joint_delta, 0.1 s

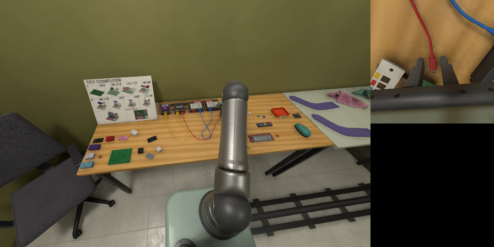R joints 14 60 -12 70 14 51 33, 649 -225 12, 1 0 -100, 88 48 1, 28. Torso joints 502. Base. Head -6 50. Camera 9 142 729, 64 -7 -77, -11 -99 0

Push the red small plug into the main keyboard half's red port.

R500500500500500500500472 B500500500
